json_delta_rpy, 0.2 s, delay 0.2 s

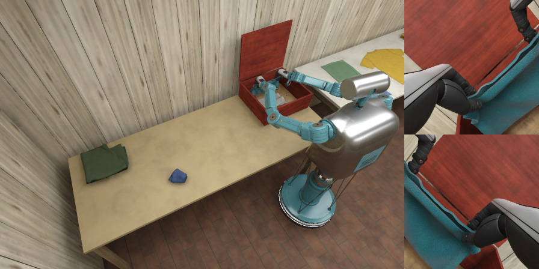R 761 -48 989, 47 5 -88, 87 10 48, 3, tips 15 35 126, 20 54 126, 5 53 127. L 764 134 990, 47 -7 -88, -87 12 -48, 4, tips 16 -32 125, 20 -51 126, 4 -52 125. Base. Camera -440 1144 2299, 57 -24 -78, -43 -90 -4

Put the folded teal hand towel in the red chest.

{"right": {"position": {"x": 1.2, "y": -0.2, "z": -15.6}, "rotation": {"roll": 0.0, "pitch": -0.7, "yaw": 0.1}, "grip": 0.00, "index": {"index_x": -0.3, "index_y": -0.9, "index_z": -0.9}}, "left": {"position": {"x": 1.3, "y": -0.3, "z": -15.8}, "rotation": {"roll": 0.1, "pitch": -0.7, "yaw": 0.0}, "grip": 0.00}}
